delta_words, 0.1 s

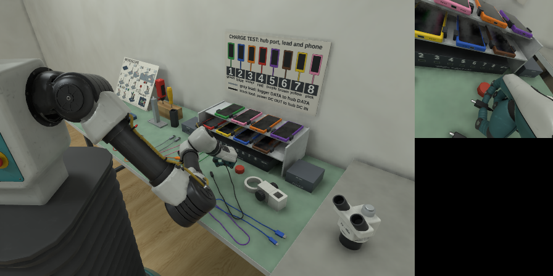R 48 644 819, -6 98 20, 96 0 29, 1, tips 18 35 106, 19 56 108, 7 45 63, -10 42 56, -22 42 51. Base. Camera 1442, -2 52 85, 100 4 0

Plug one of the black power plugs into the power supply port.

R right 16 up 28 near 10 tipnear 1 cw 5 close 1t501505497i501492495m500500501r500500500l501499501 B500500500
